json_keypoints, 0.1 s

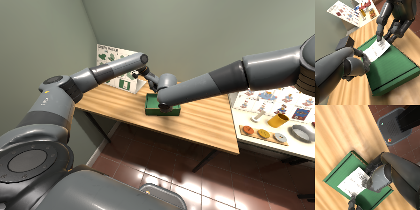R 556 109 904, 75 30 -59, -54 -24 -80, 14, tips 17 32 123, 25 63 125, 6 62 124, -13 40 66. L 631 212 900, -7 4 -100, -30 95 6, 0, tips 35 -77 94, 29 -101 124, 6 -40 65, -13 -37 59. Head 18 47. Camera 126 25 1353, 65 21 -73, 31 -95 0
{"right": {"points": [466.6, 73.8, 975.7, 565.7, 113.5, 918.3, 547.0, 105.2, 890.6], "thumb": [16.7, 31.6, 123.0], "index": [24.9, 62.6, 125.0], "middle": [5.6, 62.4, 124.5], "ring": [-13.1, 40.2, 66.4]}, "left": {"points": [639.2, 207.7, 1019.7, 628.2, 221.6, 900.6, 634.3, 202.5, 899.5], "thumb": [35.3, -77.3, 94.3], "index": [28.6, -100.9, 123.5], "middle": [5.6, -39.8, 64.6], "ring": [-13.0, -37.4, 59.4]}, "head": [0.312, 0.820]}

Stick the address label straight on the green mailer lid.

{"right": {"points": [466.3, 73.7, 975.8, 565.3, 113.5, 918.3, 546.7, 105.2, 890.7], "thumb": [16.8, 31.4, 123.1], "index": [24.8, 62.5, 125.0], "ring": [-13.3, 40.2, 66.5]}, "left": {"points": [627.7, 201.0, 1027.2, 603.9, 210.7, 909.6, 609.8, 191.6, 908.5], "thumb": [35.8, -77.2, 94.9], "index": [29.6, -109.9, 120.5], "middle": [5.6, -39.8, 64.5], "ring": [-12.9, -38.1, 59.7]}}
